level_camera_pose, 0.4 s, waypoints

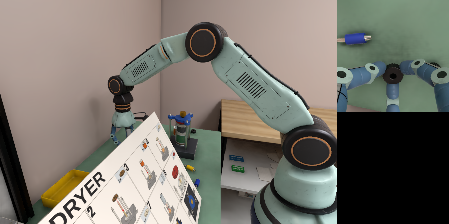R -170 409 711, 1 100 0, -45 0 -89, 22, tips 0 -19 146, 17 9 146, -16 9 146. Base. Camera 448, 1 35 94, 100 -3 0
R458602428501600500455500411022t500500500i500500500m500500500 B500500500

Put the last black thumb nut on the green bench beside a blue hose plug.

R458608428500600500455500411007t500509496i488493494m512493493
